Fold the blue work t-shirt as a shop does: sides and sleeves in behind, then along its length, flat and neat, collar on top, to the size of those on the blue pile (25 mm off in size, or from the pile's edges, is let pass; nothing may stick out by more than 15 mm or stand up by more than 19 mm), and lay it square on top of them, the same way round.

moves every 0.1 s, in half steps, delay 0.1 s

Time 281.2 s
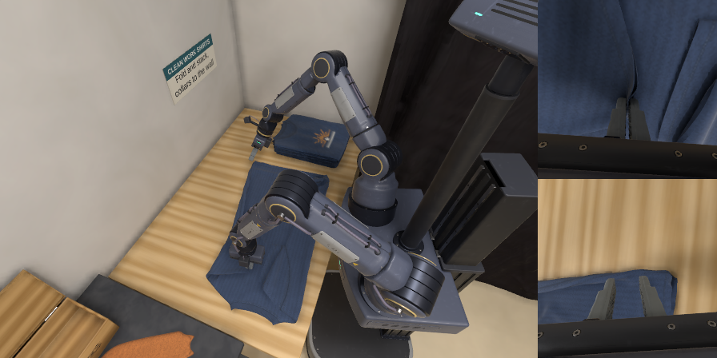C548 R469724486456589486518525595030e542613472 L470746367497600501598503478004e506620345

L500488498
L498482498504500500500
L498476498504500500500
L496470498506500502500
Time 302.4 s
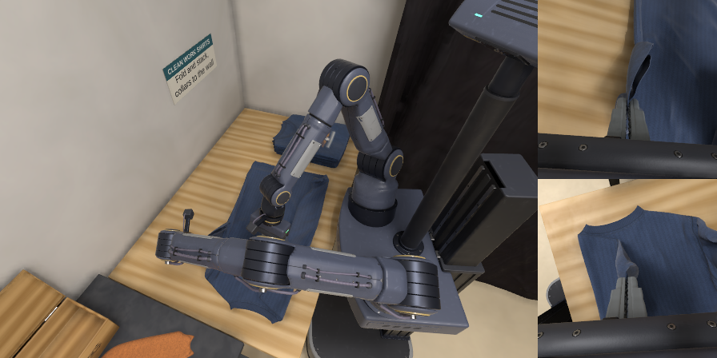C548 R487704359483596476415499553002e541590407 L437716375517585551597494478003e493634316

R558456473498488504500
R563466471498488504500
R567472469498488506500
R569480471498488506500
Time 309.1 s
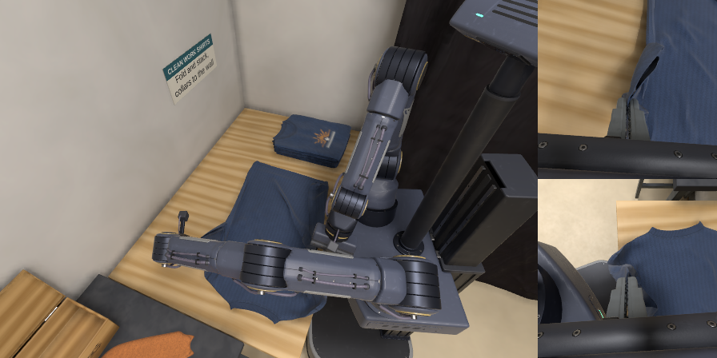C548 R528696340478593472407488535002e568582401 L431718375512584554598499481003e491638316

R471500514498502498500
R465502515496502496500
R461504517496504496500
R456506519498504496500
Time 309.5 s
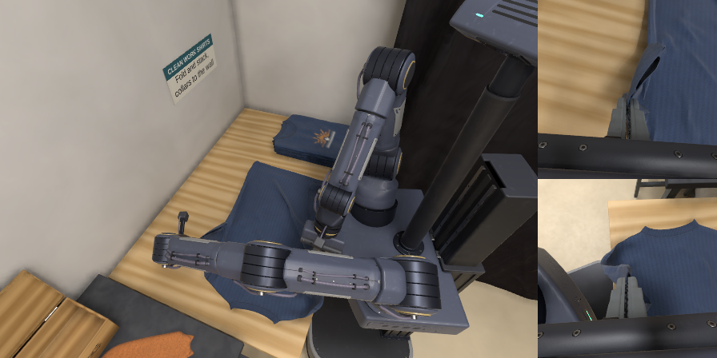C548 R520697343480594471407492537002e562583403 L430718376511583554598500481003e491639316

R452510520498504496500
R448516522498506494500
R446524526498506494500
R442530525500506494500
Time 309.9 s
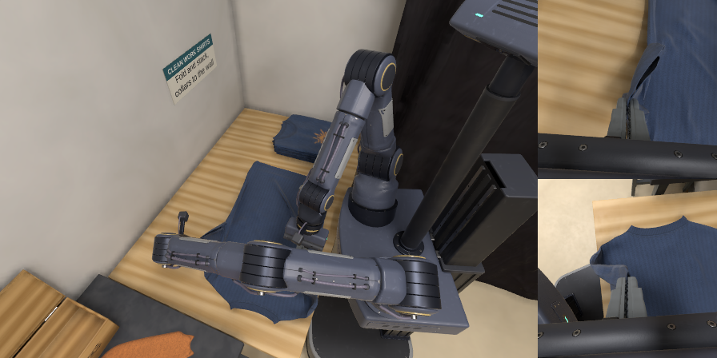C548 R510700347483594471409496541002e553585406 L430718376511583554598500481003e491638316

R444536526498506496500
R444540526498506496500
R444542526498506496500
R444542524498506494500
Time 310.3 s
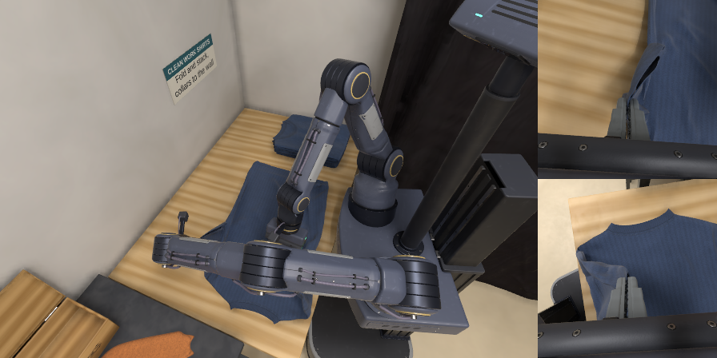C548 R497708353485594471410500544002e540590407 L430718376511583554598500481003e491638316

R448546524496506494500
R450548522496506496500
R452550522496506496500
R454550520498506496500
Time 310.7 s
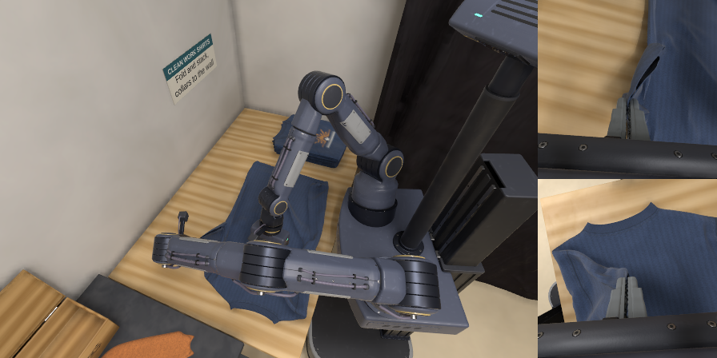C548 R486718357488594469412504548002e527598409 L430718376511583554598500481003e491638316

R458548519498506496500
R463546517498506498500
R465542515496504498500
R469538514498504498500
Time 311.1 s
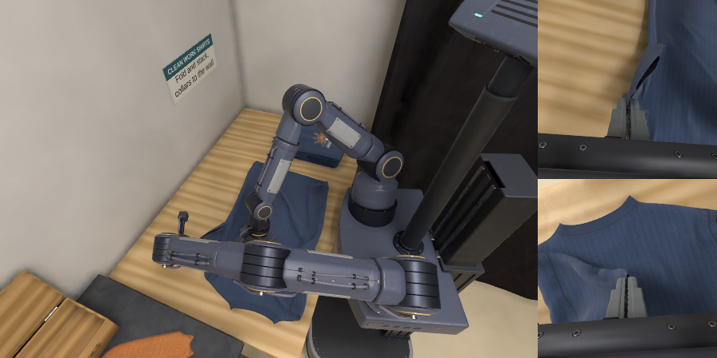C548 R477728361490594469414508551002e517608412 L430718376511583554598500481003e491638316

R473534512498504498500
R475532510
R479526510498502500500
R485520507
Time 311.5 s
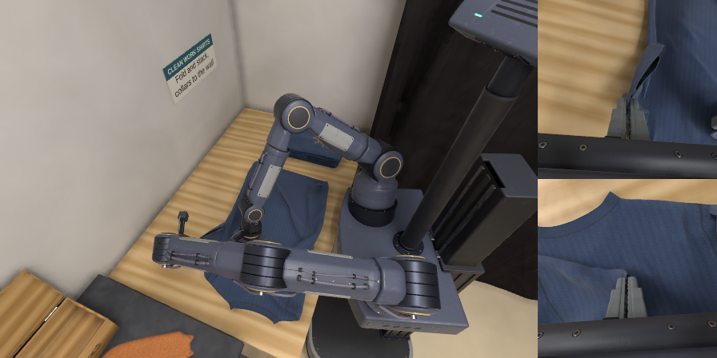C548 R471735363490594468416510553002e511616414 L430718376511583554598500481003e491638316

R490516505500502498500
R494510504
R498504502
hold
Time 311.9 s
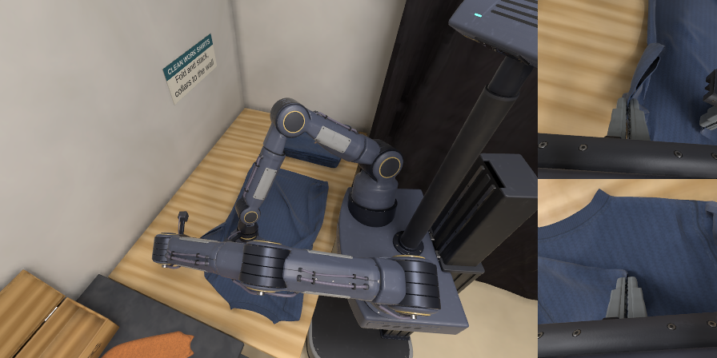C548 R468739364491594468416510554002e508620415 L430718376511583554598500481003e491638316

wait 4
R500502502
R496506504500500498500
R492512505500500496500
R490514505500500494500e489520493
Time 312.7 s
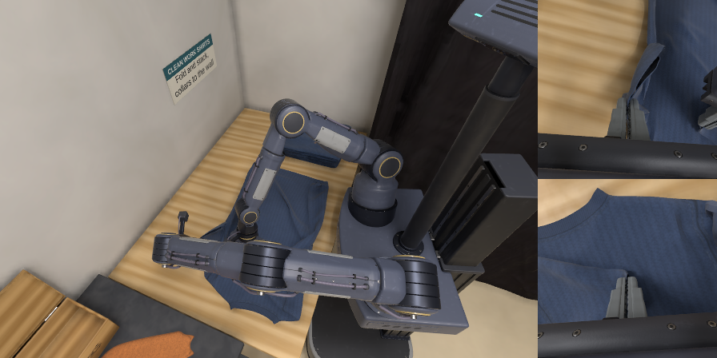C548 R468739364491594468416510554002e507621415 L430718376511583554598500481003e491638316

R490516505502500494500e489520491
R492514503502498496500e488522495
R492512505502500496500
R494508504
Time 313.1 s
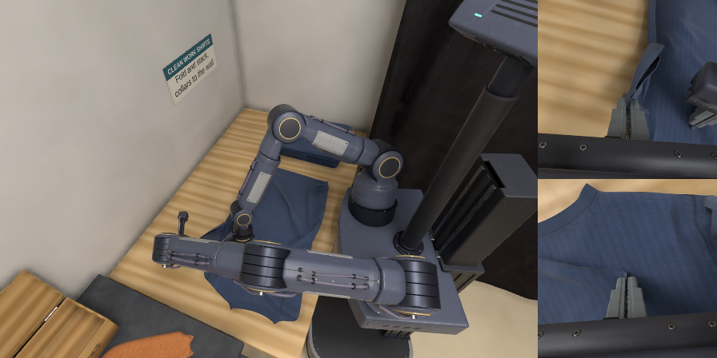C548 R466742365495595469417513554002e505624414 L430718376511583554598500481003e491638316

hold
hold
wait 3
R500498500
hold
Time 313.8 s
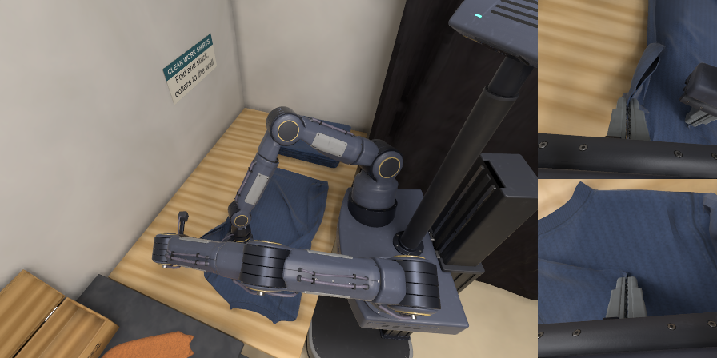C548 R464744366496595469417514554002e505626413 L430718376511583554598500481003e491638316

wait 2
R502498500500498500524
hold
R502500500500500500500
R502500500
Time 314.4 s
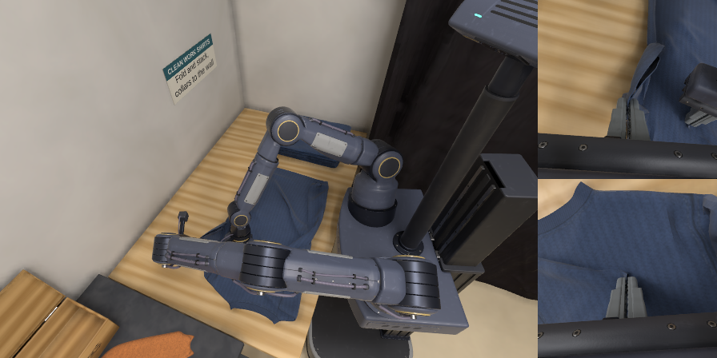C548 R464744366497595469416514553002e505626414 L430718376511583554598500481003e491638316

hold
hold
hold
R502490502
